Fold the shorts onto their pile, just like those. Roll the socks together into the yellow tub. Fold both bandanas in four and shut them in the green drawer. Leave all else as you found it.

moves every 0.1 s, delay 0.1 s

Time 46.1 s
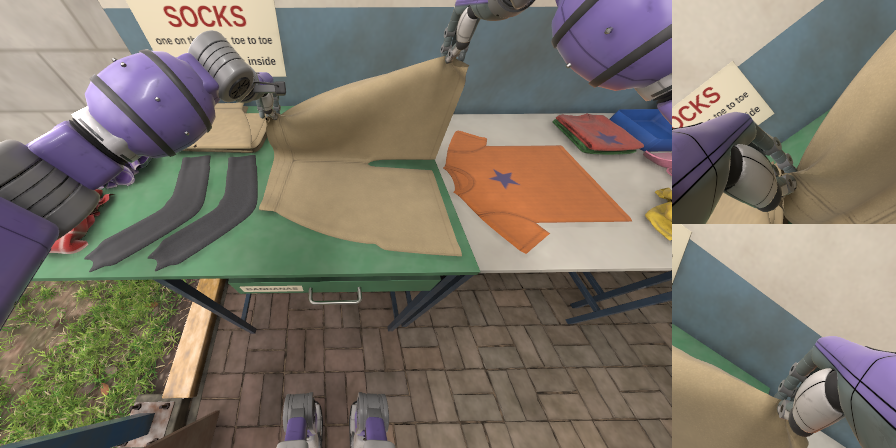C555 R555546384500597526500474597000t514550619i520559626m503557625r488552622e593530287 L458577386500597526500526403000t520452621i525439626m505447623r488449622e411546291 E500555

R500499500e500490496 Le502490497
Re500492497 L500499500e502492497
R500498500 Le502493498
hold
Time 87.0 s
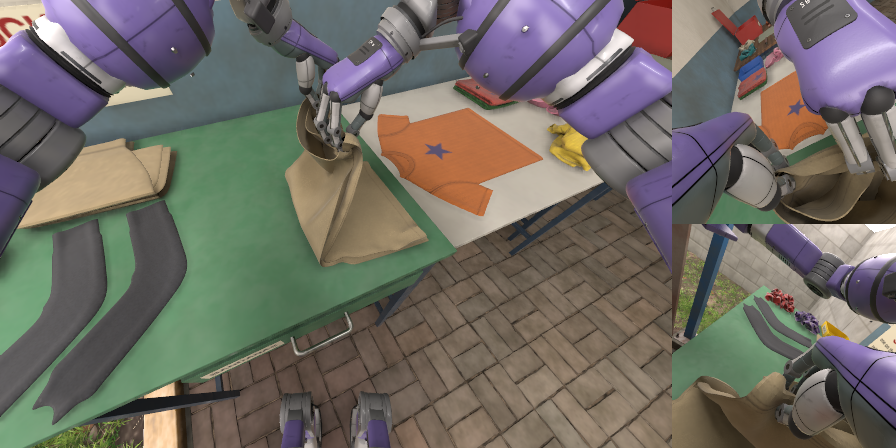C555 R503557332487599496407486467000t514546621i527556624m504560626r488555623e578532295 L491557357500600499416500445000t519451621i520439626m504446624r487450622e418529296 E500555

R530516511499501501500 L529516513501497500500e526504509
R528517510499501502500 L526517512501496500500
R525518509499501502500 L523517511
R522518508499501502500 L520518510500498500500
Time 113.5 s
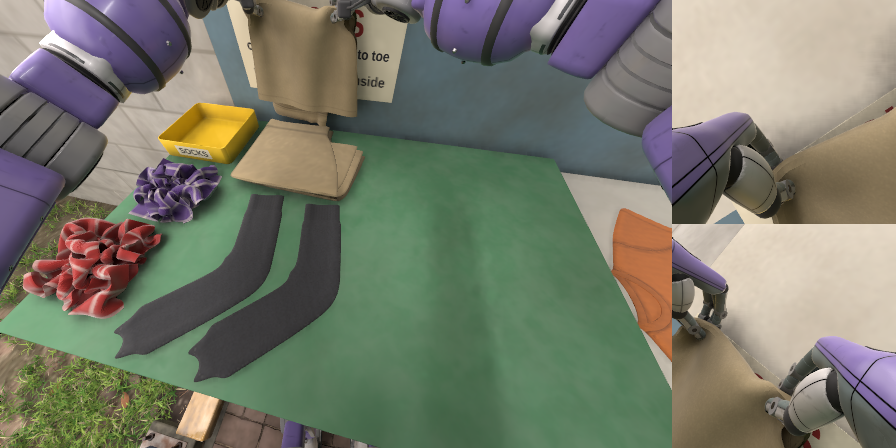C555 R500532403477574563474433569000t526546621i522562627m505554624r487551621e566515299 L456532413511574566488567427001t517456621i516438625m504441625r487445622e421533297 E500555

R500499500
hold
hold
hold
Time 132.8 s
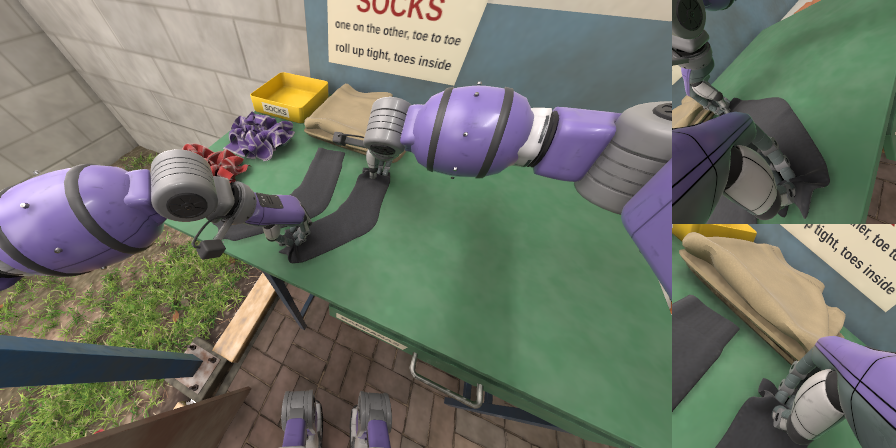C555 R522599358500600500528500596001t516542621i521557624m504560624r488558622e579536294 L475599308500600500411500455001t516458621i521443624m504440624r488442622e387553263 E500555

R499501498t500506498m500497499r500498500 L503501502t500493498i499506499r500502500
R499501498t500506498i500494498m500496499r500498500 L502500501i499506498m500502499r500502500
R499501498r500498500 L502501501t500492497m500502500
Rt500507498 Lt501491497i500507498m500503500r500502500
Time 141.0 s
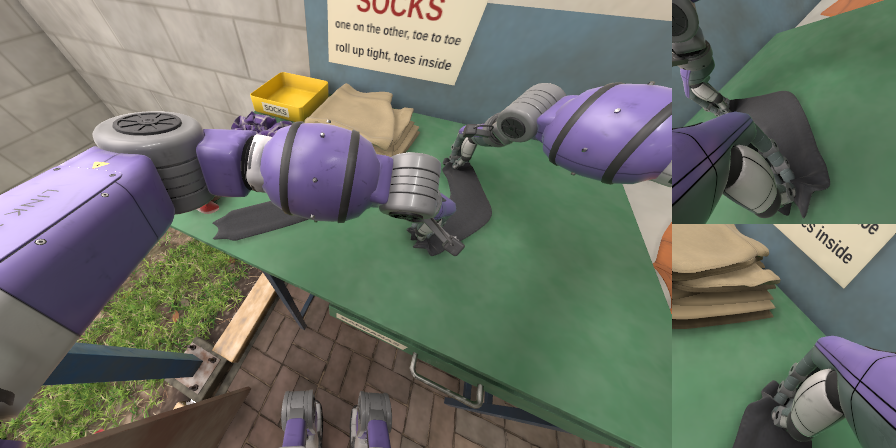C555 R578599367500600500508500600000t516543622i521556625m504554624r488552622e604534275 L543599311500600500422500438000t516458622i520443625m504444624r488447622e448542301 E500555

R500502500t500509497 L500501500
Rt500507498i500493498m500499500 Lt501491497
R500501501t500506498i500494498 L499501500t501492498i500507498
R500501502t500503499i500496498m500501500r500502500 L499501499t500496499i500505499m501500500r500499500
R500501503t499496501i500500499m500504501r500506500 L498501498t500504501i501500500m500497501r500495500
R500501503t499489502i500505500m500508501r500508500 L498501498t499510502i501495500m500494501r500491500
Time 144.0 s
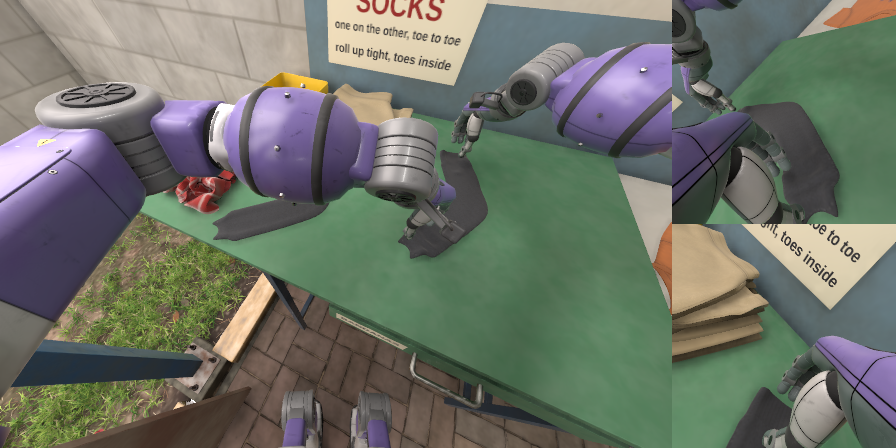C555 R576586371500600500508500600041t515519624i521575626m504575625r488576622e602530277 L536587309500600500421500438041t515481624i521425625m504424625r488424621e442535302 E500555

R472481481500502500500 L461487504500501500500
R472483482 L461489503500502500500e460489491
R472485485499502500500 L463490503
R472487487 L464491504499501501500
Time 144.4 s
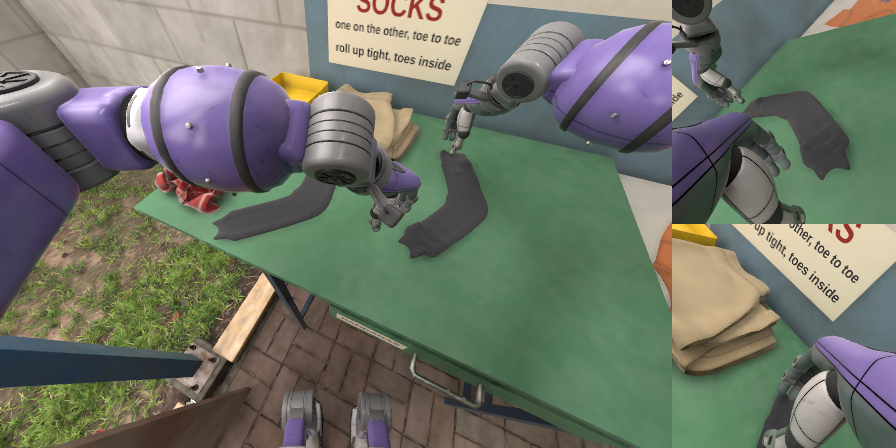C555 R564578363500600500511499599041t515519624i521575626m504575625r488576622e604527276 L520581310501600501420501440042t515482625i521425625m504425625r488424621e426532299 E500555

R471489488500501500500e493493508 L464493504499502501500
R472491490500502500500e492493508 L464494504
R472492493e489495511 L464495504500501500500
R472493496499502501500e486496513 L464496504500501500500
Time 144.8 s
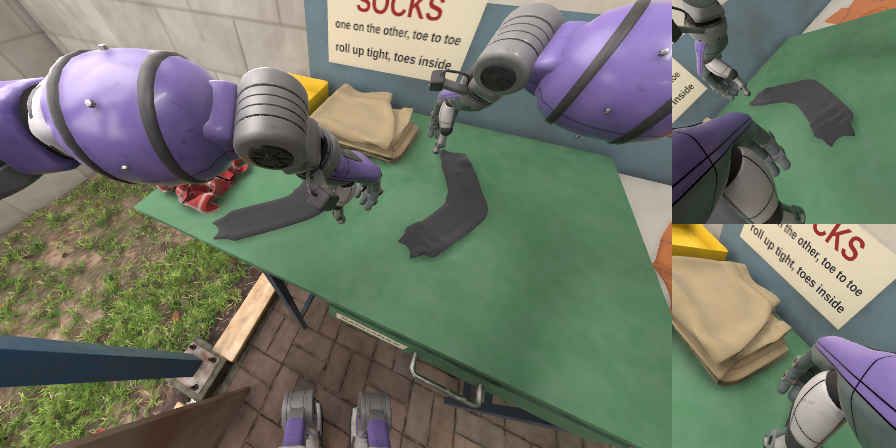C555 R551574358500600501514499599041t515519624i521575626m504575625r488576622e602525279 L504578312500600500419500442042t515482625i521425625m504425625r488424621e410529292 E500555

R473497498e486499513 L465499504500502500500
R473498502500502500500e484499514 L465498505
R474501504500502500500e482501515 L465500505499502501500
R473500506500502500500e480499515 L466500505500502501500
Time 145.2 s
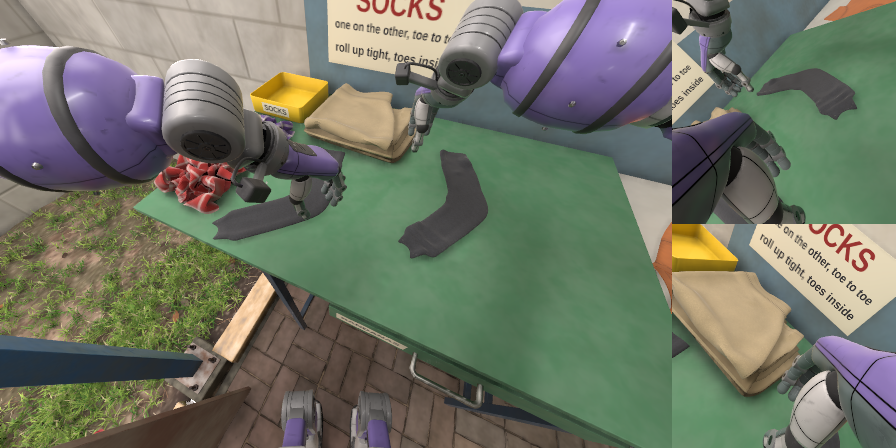C555 R539572358500600500517500599041t515519624i521575626m504575625r488576622e595524285 L488577314500600501417501444042t515482625i521425625m504425625r488424621e397528282 E500555

R473503506500502500500e477499516 L467503505500502500500
R472504507500502500500 L467504504499503500500
R470506509500502500500 L467505505499503500500
R469508510500502500500 L468506505500503500500
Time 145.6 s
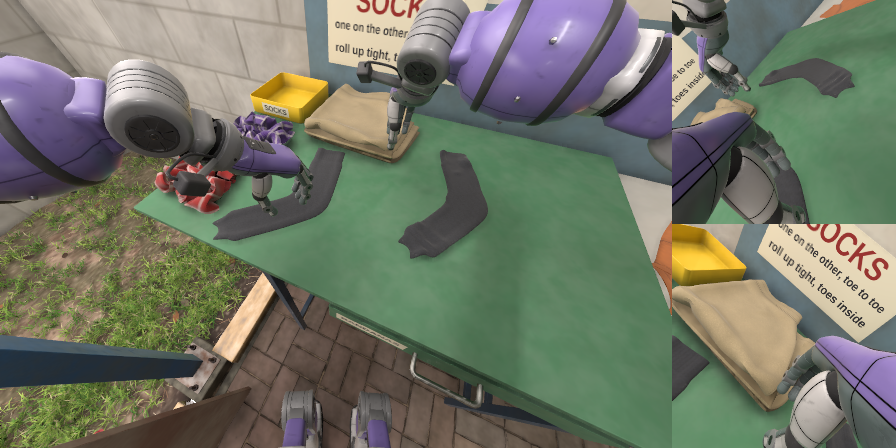C555 R527574361500600500520500598041t515519624i521575626m504575625r488576622e586524291 L473578316500600500415500447042t515482625i521425625m504425625r488424621e387528272 E500555

R469509510501503500500 L468507505
R468510511 L468508505500502501500
R467512512500502500500e465504512 L469509505500503500500
R466513514500502500500e463504510 L469511505500503500500
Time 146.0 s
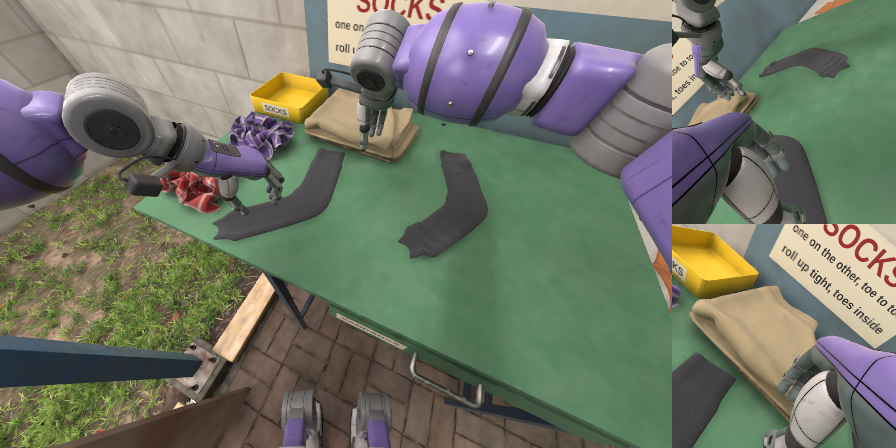C555 R513578366500600500523500597041t515519624i521575626m504575625r488576622e572527298 L459581318500600500413500450042t515482625i521425625m504425625r488424621e381529262 E500555

R465514515501502500500e459507509 L469512505500502500500
R465517516501502500500e456510507 L469513505500502501500
R464519517500503500500e452511503 L470514506500503501500
R468518515 L473513505
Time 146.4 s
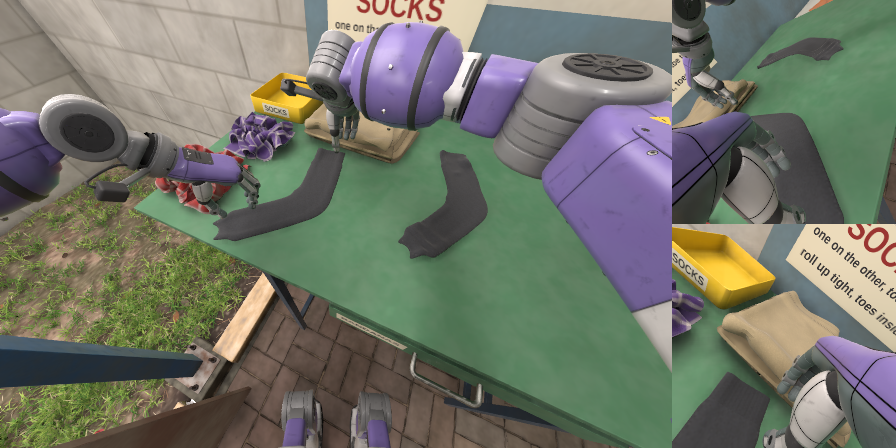C555 R498585373500600500527500596041t515519624i521575626m504575625r488576622e554530302 L446587321500600500411500454042t515482625i521425625m504425625r488424621e377530255 E500555

R482510508501501500500 L485508503500501500500
R496503502
hold
hold
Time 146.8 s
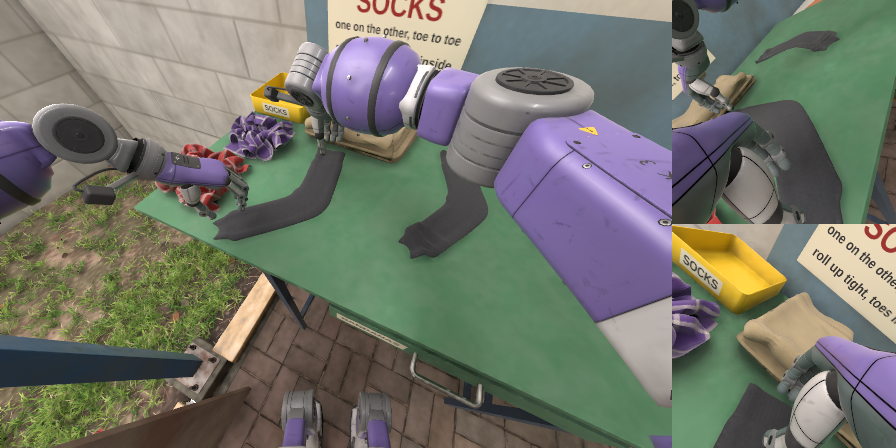C555 R491588376500600500529500596041t515519624i521575626m504575625r488576622e541532302 L440590322500600500411500455042t515482625i521425625m504425625r488424621e376531253 E500555

hold
hold
R500500501
hold
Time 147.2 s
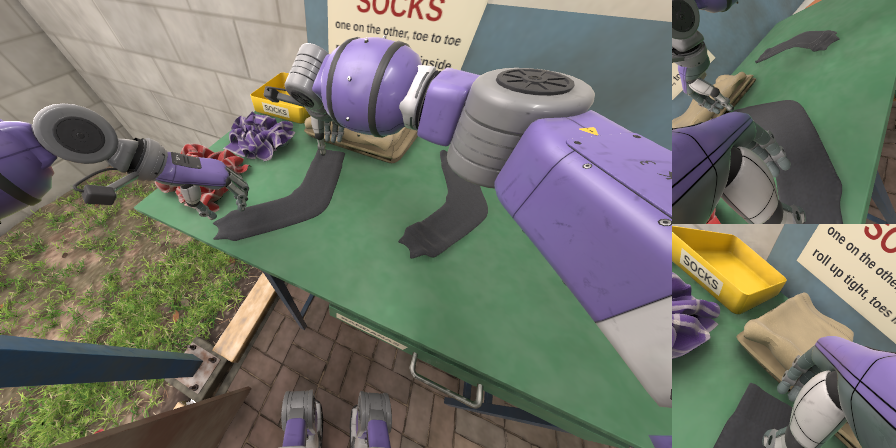C555 R492588376500600500529500596041t515519624i521575626m504575625r488576622e542533302 L441590322500600500411500455042t515482625i521425625m504425625r488424621e377531253 E500555

R499500501
hold
hold
R500509500 L500507500
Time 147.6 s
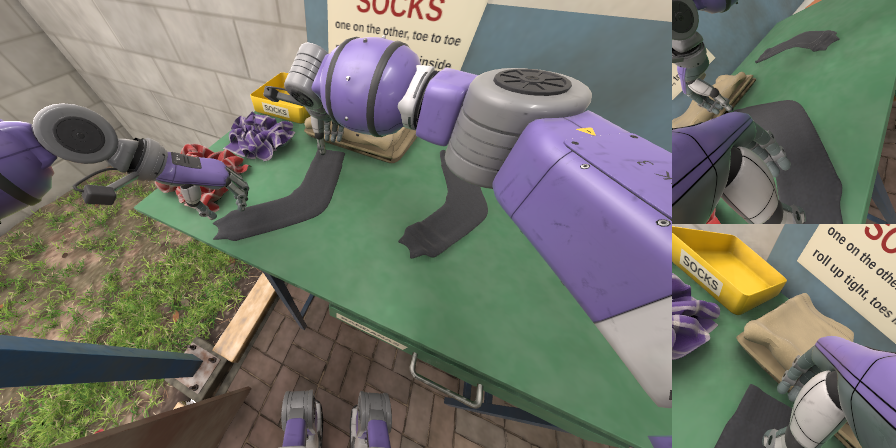C555 R491588376500600500528500596041t515519624i521575626m504575625r488576622e541533302 L441590322500600500411500455042t515482625i521425625m504425625r488424621e377531253 E500555

R500517500 L500514500
R500518500 L499515500
R500515500 L499512500
R500512499 L500510500
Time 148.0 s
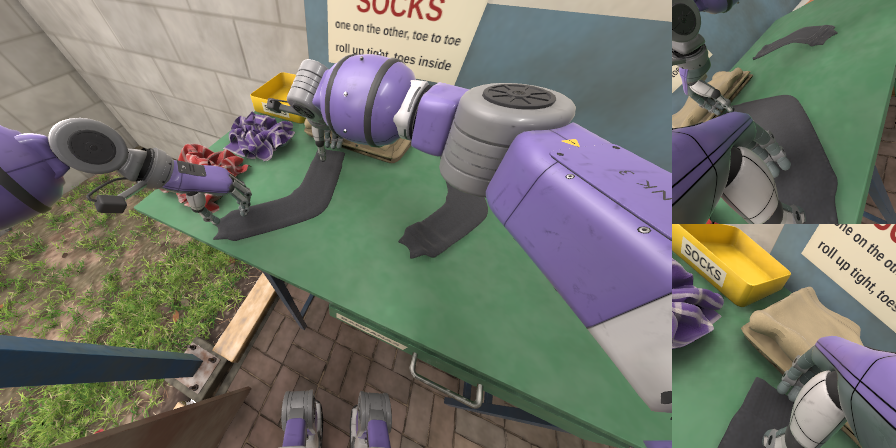C555 R491595376500600500529500596041t515519624i521575626m504575625r488576622e540536302 L440595322500600500411500455042t515482625i521425625m504425625r488424621e377532253 E500555

R500509500 L500508500
R501507501 L500507500
R500506500 L500507500
R500504500 L501505500
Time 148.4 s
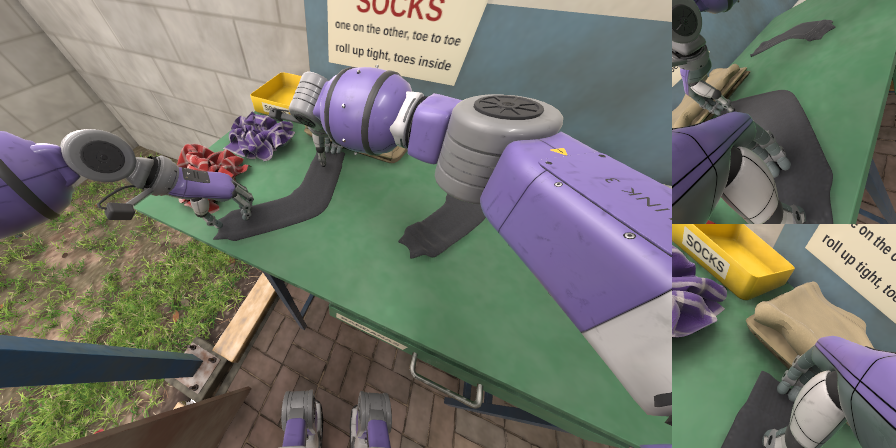C555 R491599376500600500528500596041t515519624i521575626m504575625r488576622e539538301 L440598322500600500411500455042t515482625i521425625m504425625r488424621e377533254 E500555

R500503500 L500502500
L500501500
hold
Rt500502500i500498500m500498500r500498500 Lt500498499i500502500m500502500r500503500
R500503499t500507499i500495499r500493500 Lt500493499m500501500r500506500
Rt501513498i500492498m500497499 Lt501486497i500506499m500503499
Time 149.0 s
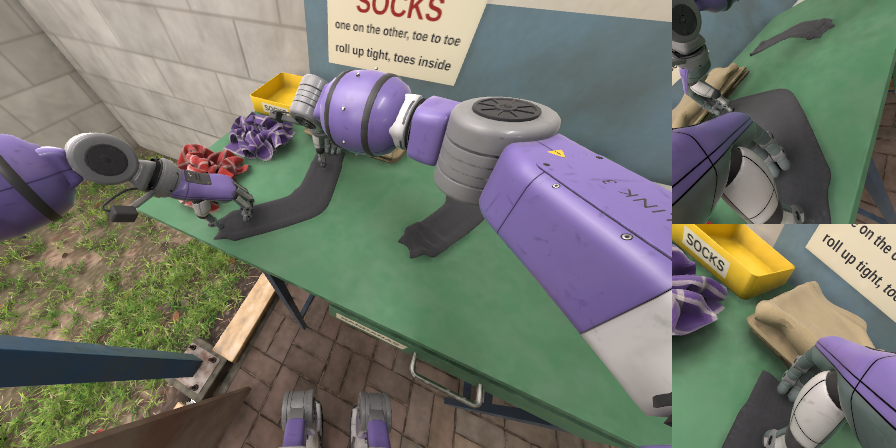C555 R491599376500600500528500596040t515519624i521574626m504574625r488574622e539539301 L440599322500600500411500455040t515480624i521426625m504426625r488426621e377534254 E500555

Rt501516497i500490498m500496499r500495500 Lt501483496i500509498m500504499
Rt501513497m500495499r500497500 L501501500t501487497m500504499r500502500
R500502499t501509498i500494500m500495500r500497500 L501501501t501492498i500506499m500504500r500503500
R500501498t500506499i500495500m500496500r500497500 L501500501t500496500i500504500m500504500r500503500
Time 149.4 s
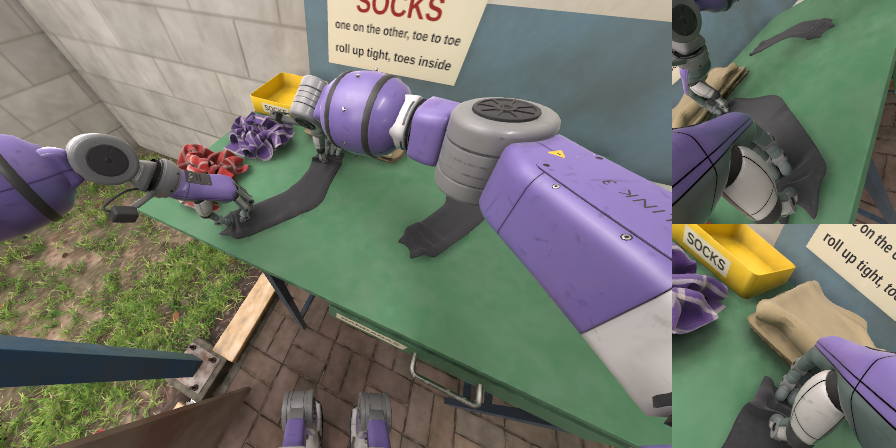C555 R491599376500600500528500596017t516535621i521564624m504569624r488567622e539539301 L441599322500600500411500455016t516463621i521434623m504430624r488431621e377534254 E500555

R500501497m500497500r500496500 L502500501t500496500i500504500m500504500r500503500e501497503
R499501497t500505499i500496499m500496500r500496500 L503500501t500496500i500504500m500504500r500503500
R499501497t500503500r500496500 L503500502t500496499i500504500m500504500r500504500
R499501497t500504499i500496499m500497500r500497500 L503501502t500496499i500504500m500504500r500504500
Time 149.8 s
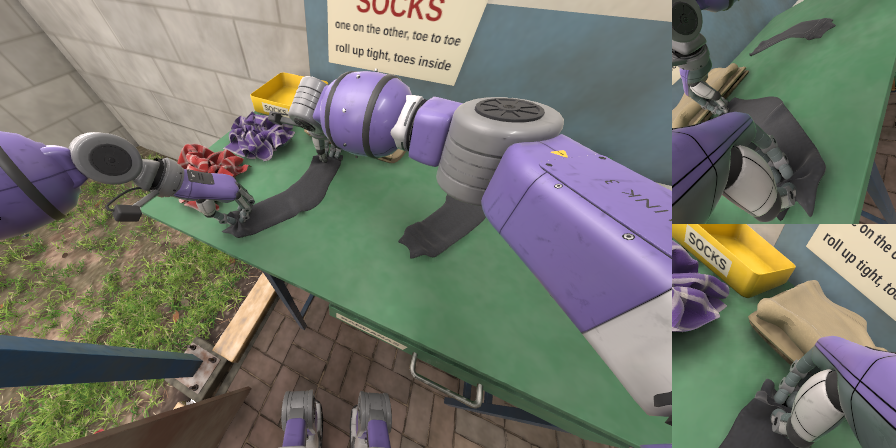C555 R491599375500600500529500596008t516539621i521560624m504564624r488563622e540539301 L442599322500600500411500455007t517458621i521439623m504435624r488435621e378533255 E500555

R499501497t500505499i500496500m500497500r500497500 L503501502t500496499i500504499m500503500r500504500
R499501496i500495499 L503500501t500496499i500504499m500503500r500503500
R499501496t500506499i500494499m500497500r500498500 L503500502t500495499i500504499m500503500r500503500
R499501497t500507498m500497499r500498500 L503500502
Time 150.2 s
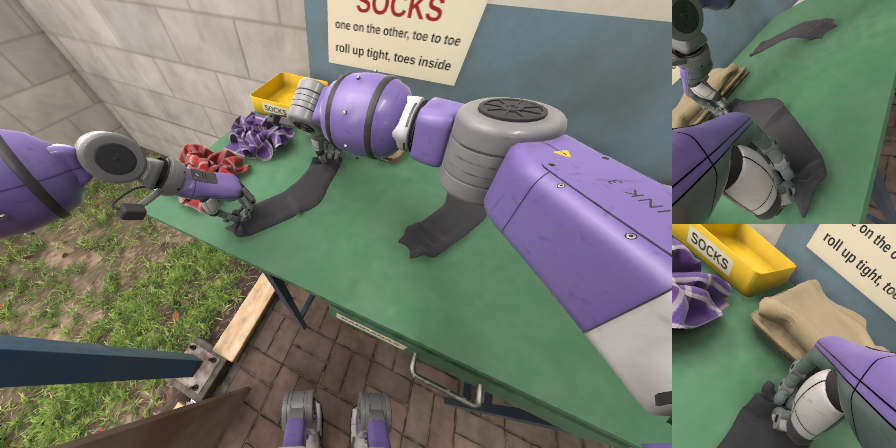C555 R490599374500600500529500596004t516541621i521559624m504561624r488559622e541539301 L443599323500600500411500455001t516456620i521441624m504439624r488439621e378533256 E500555

R499502497i499493498m500497499r500497500 L502500502t500495499i500505499m500502500r500502500
R499502497t500508497m500497499r500497500 L502500501t500494498r500502500
R499502497 L502501501i499506498m500502499r500502500
Ri500492498 L502501501t500493498i499507498r500502500
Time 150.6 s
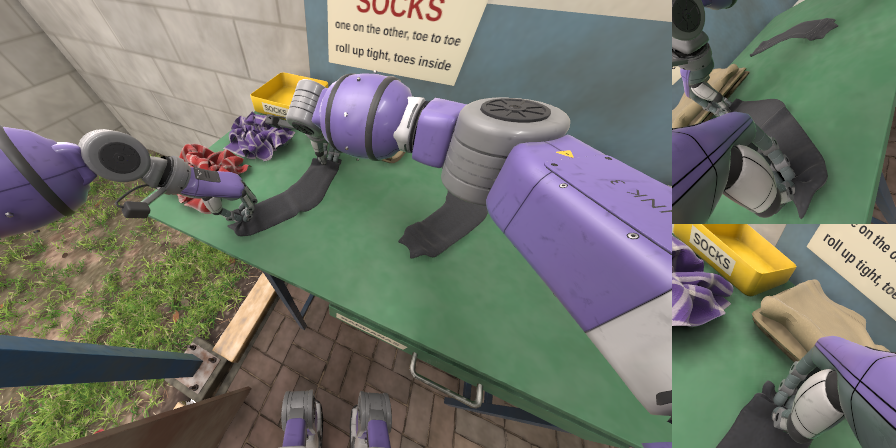C555 R490599372500600500528500596002t516542622i520558624m504559624r488556622e542539301 L444599323500600500411500455000t516456621i521441624m504441624r488442621e379533257 E500555

R500502498m500498500 Lm500502500
Rt501508497m500497500
R500502500r500499500 Li500508498m500502500r500501500
R500502500t501509497i500492497m500497499 Lt501492497m500503499r500502500
Rr500499500 L501501501
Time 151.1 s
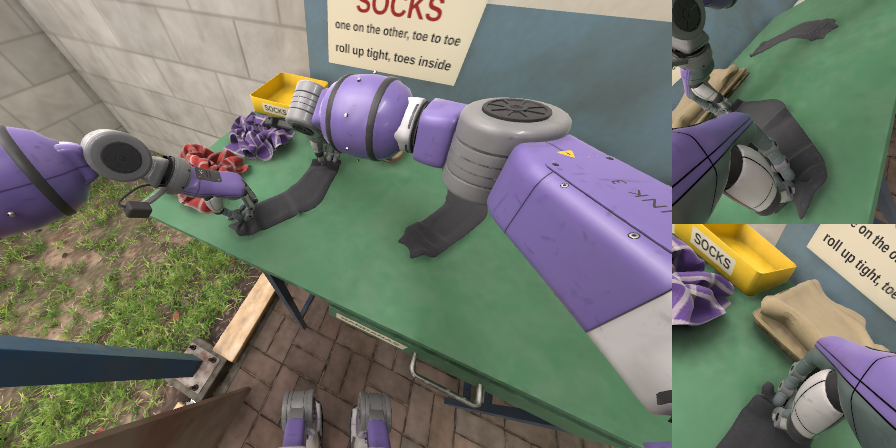C555 R490599372500600500528500596001t516542622i521557625m504558624r488555622e542539301 L444599324500600500411500455000t516456622i521442625m504442624r488444622e379534258 E500555

R500502499m500497499r500499500 Li500508497
Ri499492497 Lt500491496r500501500
Rr500499500 L500501500
Rt501510496 Li499508497
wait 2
R501493499e503492501 L501493499
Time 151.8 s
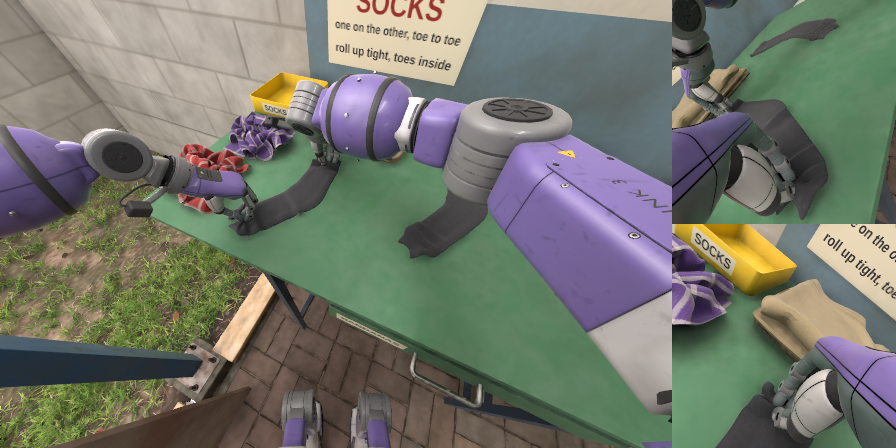C555 R490599372500600500528500596000t516542622i521557625m504557624r488554622e542539301 L445599324500600500411500455000t516456622i521442625m504443624r488446621e379534258 E500555

R503485497 L503484498
R504480496 L504480496t501491497
R504479495i500491497 L505479495
R505479496 L505480495
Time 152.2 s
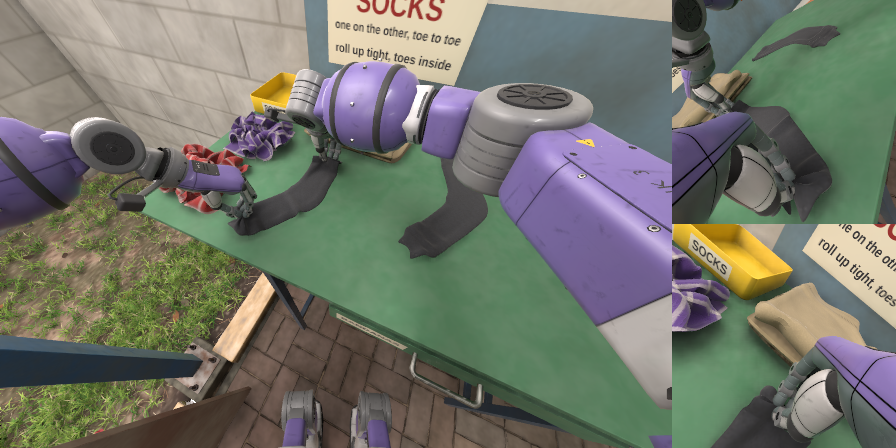C555 R491594371500600500528500596000t516542622i521557625m504556624r488554622e545535302 L446594323500600500411500455000t516456622i521442625m504443624r488446621e378532257 E500555

R506480495m500498499 L506481495i500509497m500502499
R507481494r500499500 L506481494
R507481494 L507480494
R507480493e511486500 L508479493m500502500
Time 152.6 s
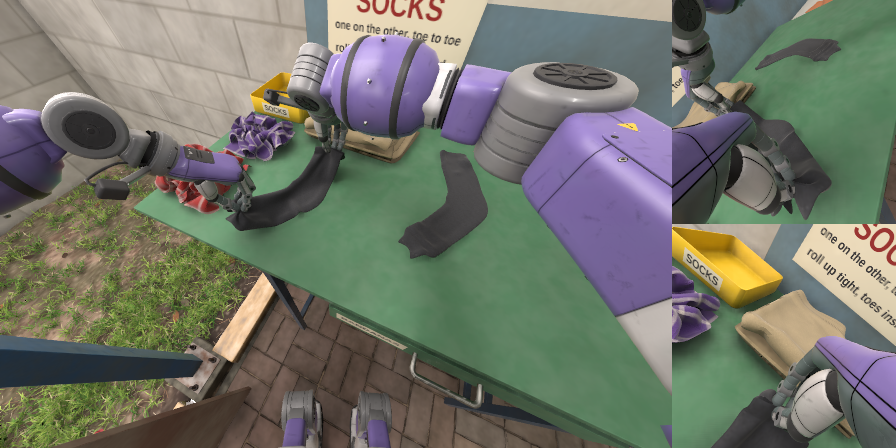C555 R494585368500600500528500596000t516542622i521557625m504556624r488553622e550531302 L448585320500600500411500455000t516455622i521442625m504444624r488446621e378530256 E500555

R507478491 L508479491t500491496
R508477490500499500500 L509477489499499500500r500501500
R509477490 L511477488m500502499
R510478490499499500500 L512479488500499500500i499510497e499490499
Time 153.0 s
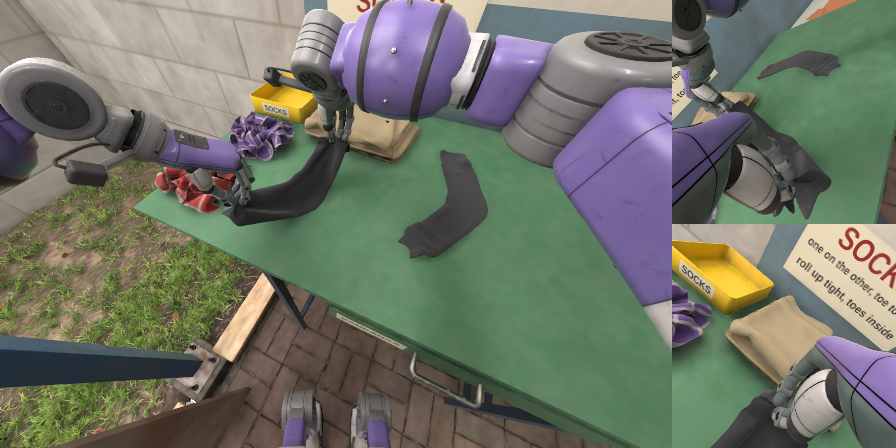C555 R497576365500600501528499596000t516542622i521557625m504556624r488553622e556525302 L452575316500600500411500454000t516455622i522442625m504445624r488446622e377527255 E500555

R511480490499498500500 L513481487
R512486490 L515485487500499500500
R513491490500499500500 L517491489499498500500t501490496
R517495492500499500500 L519495490
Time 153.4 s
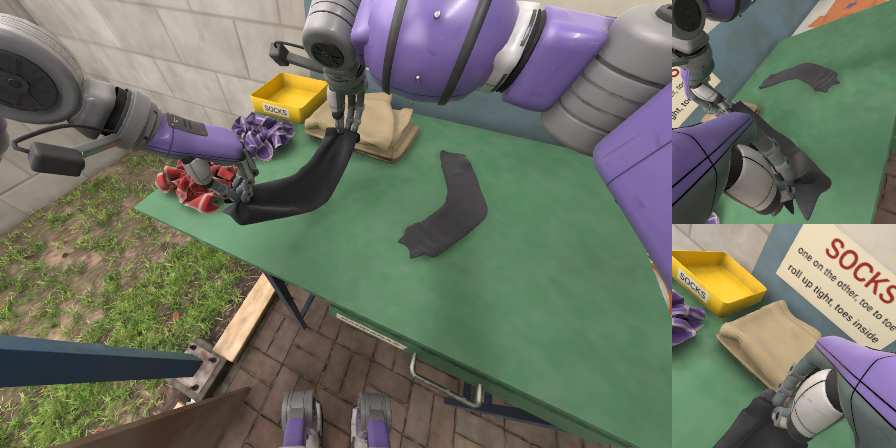C555 R502568360500600500526500597000t516542622i521557625m504556624r488553622e563522301 L458567311499600500412500453000t516455622i521442625m504445624r488447621e377524256 E500555

R520499493499498500500 L522498490500499499500
R524501493499498500500e524497492 L527500491500499499500
R528500494500498500500 L531500491500498500500
R531500495 L534500492500498500500
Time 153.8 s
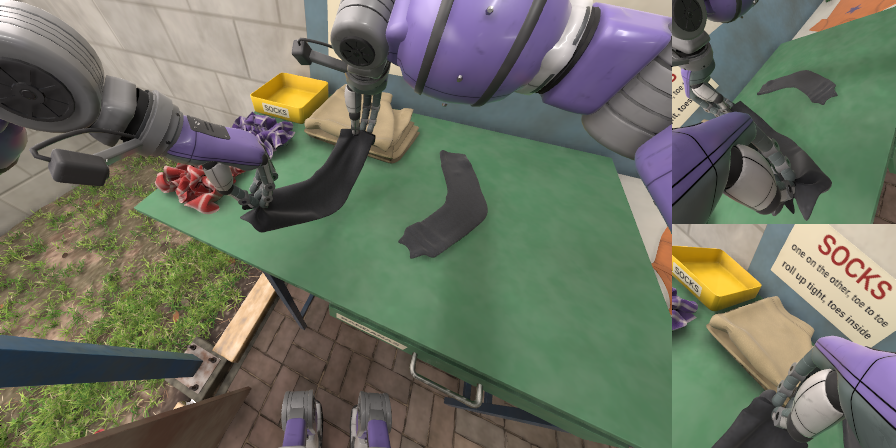C555 R510566356500600500523500597000t516542622i521557625m504556624r488553622e572521298 L467566306500600500413500451000t516455622i521442625m504445624r488447621e380523261 E500555

R533500495500498500500 L537500492500498500500e520493530
R537500495 L541500492500498500500
R539500496499498500500 L543500493
R542501496499498500500 L545500493500498499500
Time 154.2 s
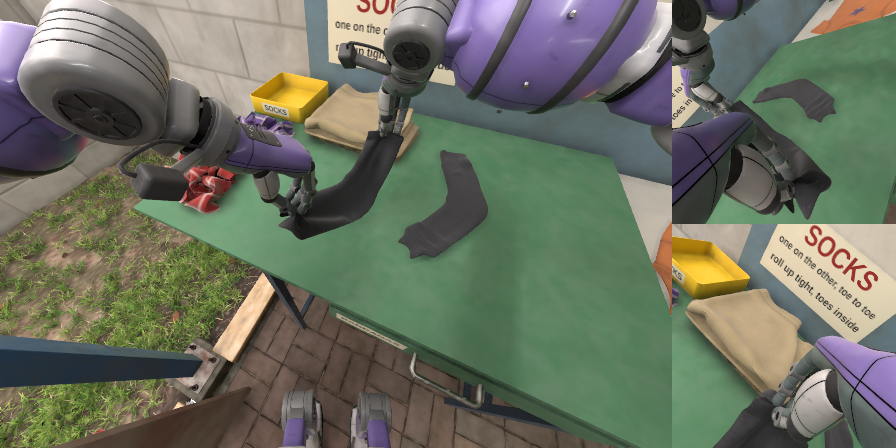C555 R525566354500600501521499598000t516542622i521557625m504556624r488553622e586521291 L484566303500600500414499448000t516455622i521442625m504445624r488447621e389521275 E500555

R543501496499498500500e530500477 L547500493500497499500
R544500497500498500500e529498475 L548500494
R544499498500498500500 L548501494501498500500
R546500498500498500500 L549501494501498500500
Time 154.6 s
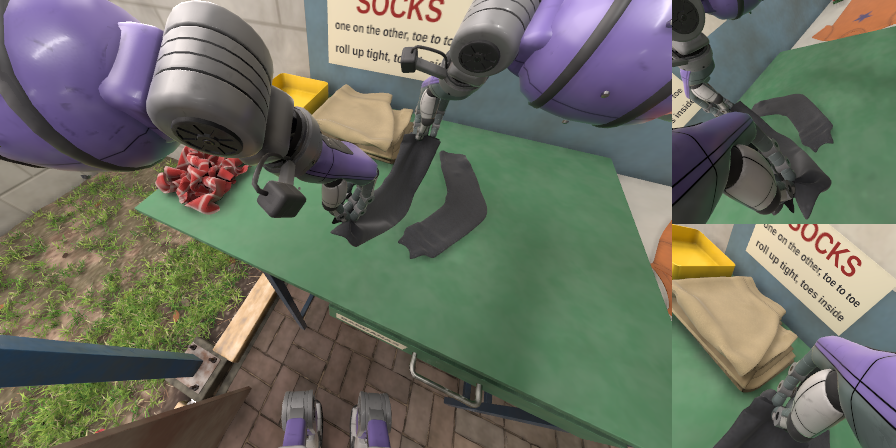C555 R543567353500600500518500598000t516542622i521557625m504556624r488553622e599522281 L504566300500600500416500446000t516455622i521442625m504445624r488447621e408520290 E500555

R545500498500498500500 L549500495500498500500e553493521
R545500498500498500500 L549499496500498499500
R545500498500498500500 L548499496500498499500
R544500498500498500500e515499477 L547500496500498500500
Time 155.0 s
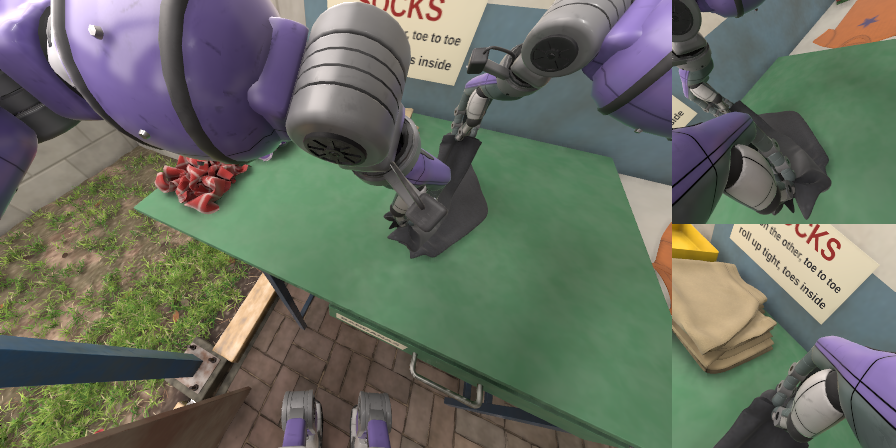C555 R563566352500600500515500599000t516542622i521557625m504556624r488553622e609523270 L525566298500600500418500443000t516455622i521442625m504445624r488447621e431517300 E500555

R542500499500498500500e513498478 L546501496501498500500
R539500499500498500500 L542500497501498499500
R538500499 L540500497500498499500
R535500500500499499500 L538500498
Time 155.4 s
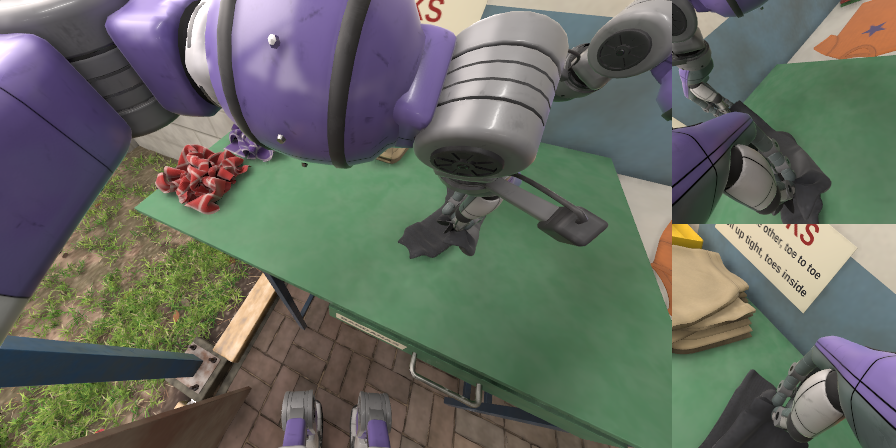C555 R582567351500600500511500599000t516542622i521557625m504556624r488553622e615524260 L545567296500600500420500440000t516455622i521442625m504445624r488447621e452517302 E500555

R532500500501498500500 L535500498501499500500
R529500500 L531500498e532496493
R526500500500499500500 L527500498500499499500
R521500500 L523500499500499499500
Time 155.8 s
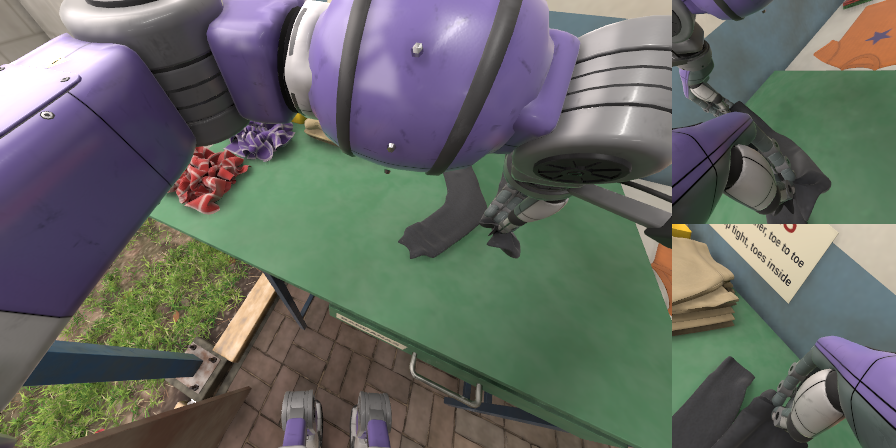C555 R596567351500600501509500600000t516542622i521557625m504556624r488553622e617525255 L561567295499600500421499439000t516455622i521442625m504445624r488447621e468517300 E500555

R516500500 L518500500
R512500500 L513499500
R507500501500499500500 L507500500500499499500
R503502501 L503503500
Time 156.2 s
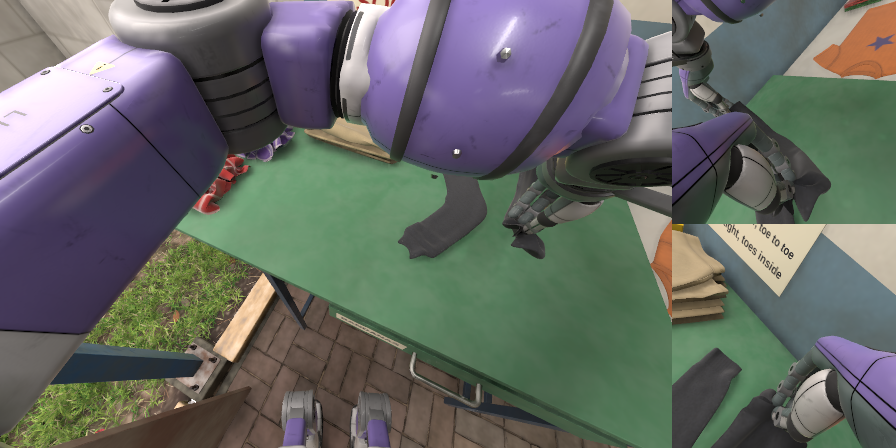C555 R604567351500600500509500600000t516542622i521557625m504556624r488553622e618525254 L569567295500600500421500438000t516455622i521442625m504445624r488447621e476518297 E500555

R499505501 L500506502
R497509501 L498509502
R496512502 L496512502
R496514503 L495514503
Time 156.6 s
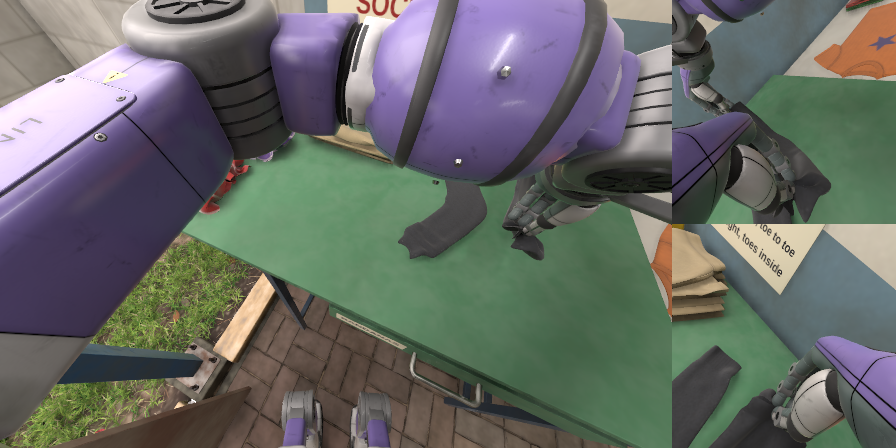C555 R604569351500600500508500600000t516542622i521557625m504556624r488553622e618526254 L570569295500600500422500438000t516455622i521442625m504445624r488447621e476519298 E500555

R495515503 L495514503
R493515504 L493514504
R491515505 L491514505e490512504
R488515508e496501509 L488515507e489518504
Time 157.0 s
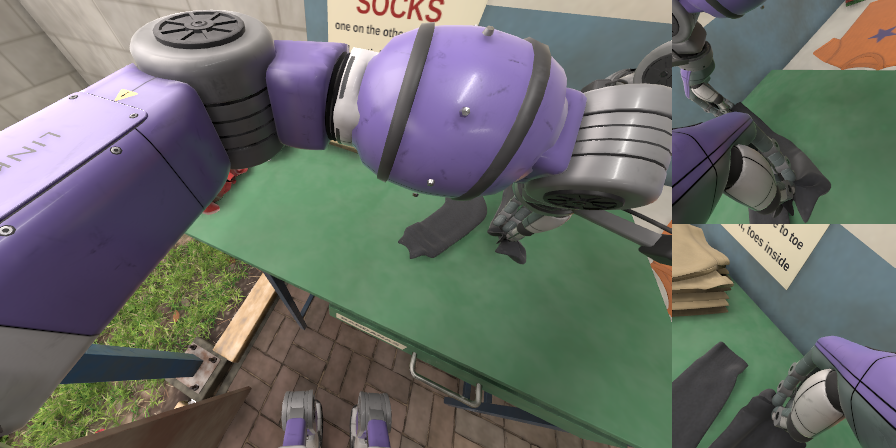C555 R602575353500600500508500600000t516542622i521557625m504556624r488553622e617527255 L567575297500600500422500438000t516455622i521442625m504445624r488447621e474523299 E500555

R485515509 L485515509e486519504
R483514511 L483515511e482519504
R483516510 L482516511e482522503
R484515510 L483515510e483518502
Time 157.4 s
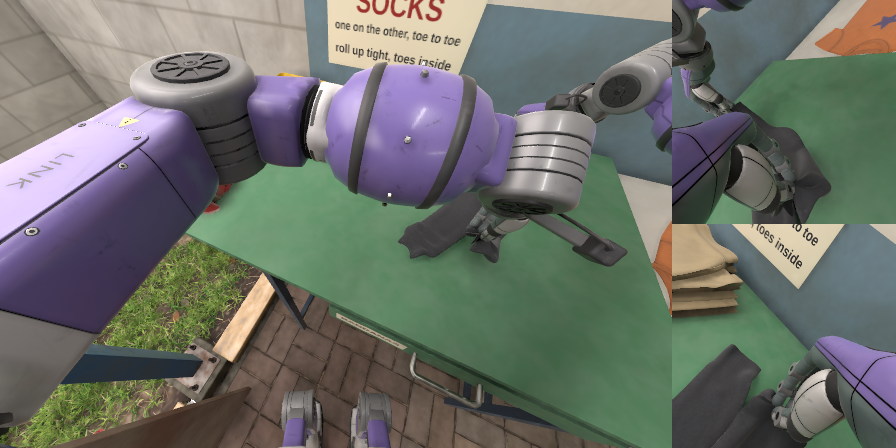C555 R595581357500600500508500600000t516542622i521557625m504556624r488553622e615528260 L561581300500600500422500438000t516455622i521442625m504445624r488447621e467530300 E500555

R485514509 L485514509
R486513509 L486513508500500501500
R486512508 L487512508
R487512508 L487512508
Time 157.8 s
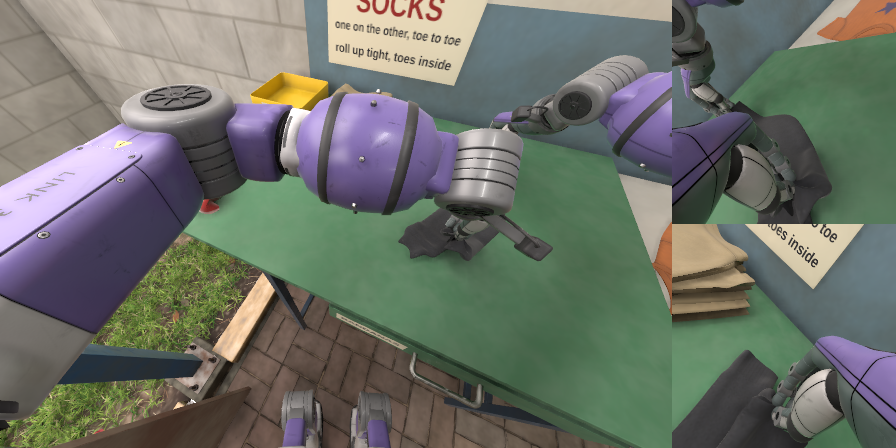C555 R589588361500600500508500600000t516542622i521557625m504556624r488553622e612530266 L554587304500600500422500438000t516455622i521442625m504445624r488447621e460536301 E500555

R488511507 L488512508
R488511507 L488511507
R489511507 L488511507
R488510507 L488510507
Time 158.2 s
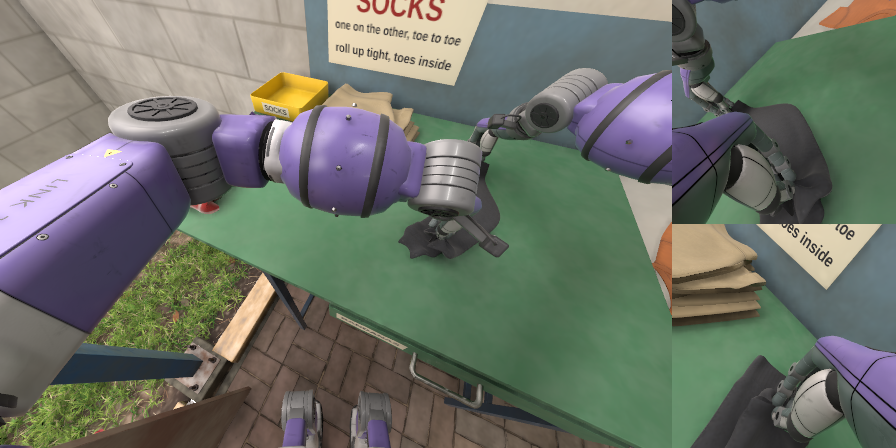C555 R583593364500600500508500600000t516542622i521557625m504556624r488553622e609532270 L549592308500600500422500438000t516455622i521442625m504445624r488447621e455539301 E500555

R489509507 L489510507
R489510507 L489510507
R490509506 L491509506
R494505504 L494505504
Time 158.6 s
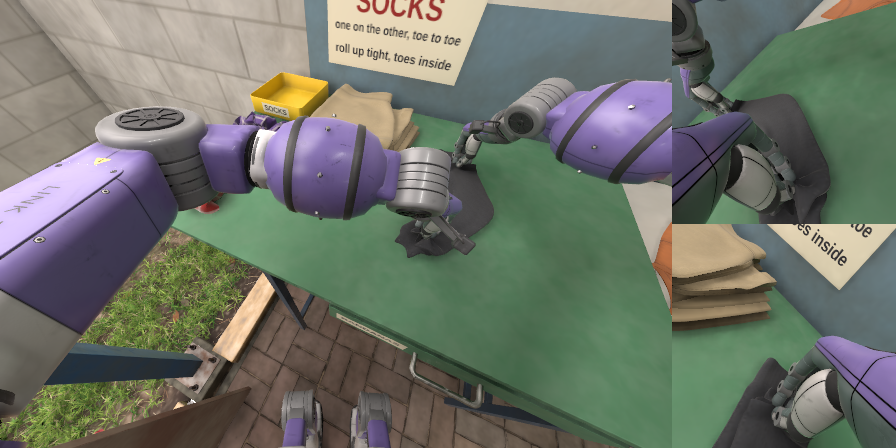C555 R578597367500600500508500600000t516542622i521556625m504556624r488553622e605535274 L544597311500600500422500438000t516455622i521442625m504445624r488447621e449541301 E500555

hold
hold
hold
R498499501 L497498502
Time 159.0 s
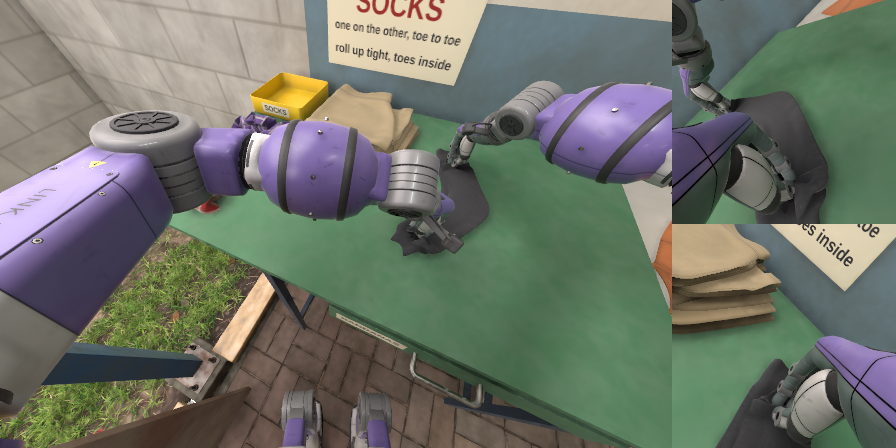C555 R577598368500600500508500600000t516542622i521557625m504556624r488553622e604535276 L542598312500600500422500438000t516455622i521442625m504445624r488447621e448542301 E500555

R495497502 L494496503
R495496502 L494496503
R497498502 L496498502
R499501501 L498501501
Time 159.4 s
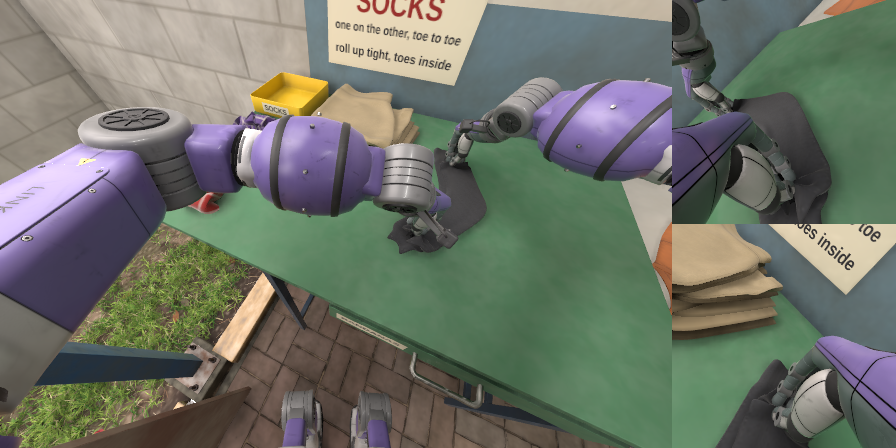C555 R575597369500600500508500600000t516542622i521557625m504556624r488553622e603535276 L540597313500600500422500438000t516455622i521442625m504445624r488447621e446541301 E500555

R500503500 L499504500e499499500
R500504500 L500505500
R500504500 L500504500
R500503501t501509497i499492497 Lt500494498i499507497m500501500r500499500
